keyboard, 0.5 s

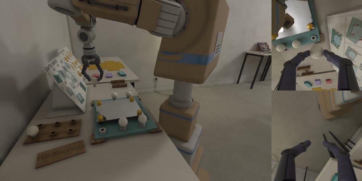R 280 254 1161, 0 100 1, -81 0 -59, 31, tips 0 -24 146, 0 24 147. L -231 252 749, -2 98 20, -100 -1 -6, 30, tips 0 23 145, 0 -23 146. Base. Camera 425, 0 39 92, 100 -1 0

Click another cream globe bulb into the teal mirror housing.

L> d11 f64 w12 e7 x15
